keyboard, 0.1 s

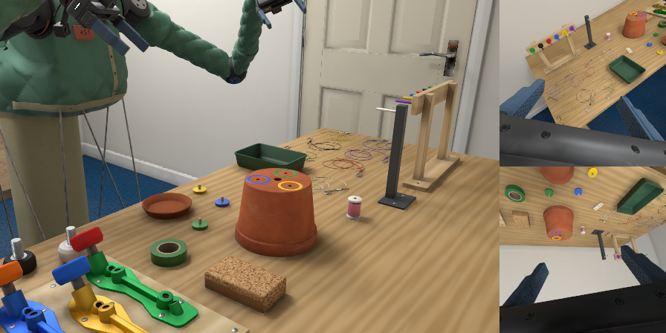R -229 84 927, 74 67 -10, 10 4 99, 110. L 114 39 1507, 39 54 -75, -90 39 -19, 110. Camera 413, 1 34 94, 100 -2 0

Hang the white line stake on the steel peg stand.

R> d3 f1 s1
